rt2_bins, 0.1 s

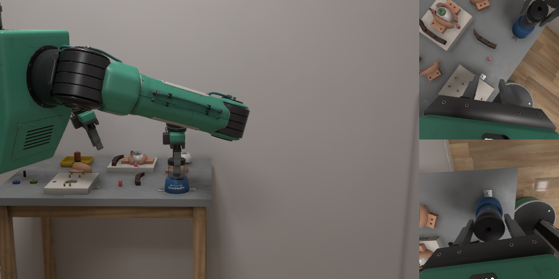R 642 -154 881, -1 1 -100, -84 -54 0, 70. L 532 80 956, 27 -21 -94, -62 -79 0, 46. Base. Camera -809 -978 1355, 88 43 -22, 44 -90 0

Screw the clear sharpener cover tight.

0 128 128 128 128 128 133 93 128 128 128 128 128 128 148 128 128 128
